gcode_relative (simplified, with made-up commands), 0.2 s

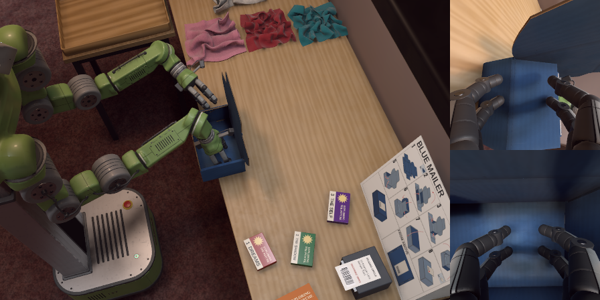R 603 -49 783, 26 -1 -96, -1 -100 0, 40, tips 18 -28 147, 18 28 147, -18 28 147, -18 -28 146. L 609 119 873, 49 -76 -43, 0 -50 87, 66, tips 18 41 147, 18 -41 146, -18 -41 146, -18 42 146. Base. Camera 529 -974 2398, 5 50 -86, 97 -25 -9

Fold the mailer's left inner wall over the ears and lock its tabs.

T2 G91 G1 X0.0 Y0.0 Z0.0 A0.4 B-0.2 C-0.1 S64.8
T2 M100 (thumb) 0.0 -1.1 0.0
T2 M100 (index) 0.0 1.3 0.0
T2 M100 (middle) 0.0 0.9 0.0
